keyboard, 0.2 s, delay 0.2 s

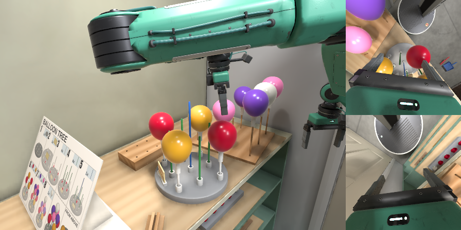R 535 447 709, 0 100 0, -100 0 -1, 110. L 160 269 703, 13 99 -3, -14 -1 -99, 110. Base. Camera 569, -2 39 92, 100 5 0

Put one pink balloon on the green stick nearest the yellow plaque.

L> d11 f4 w47 j2
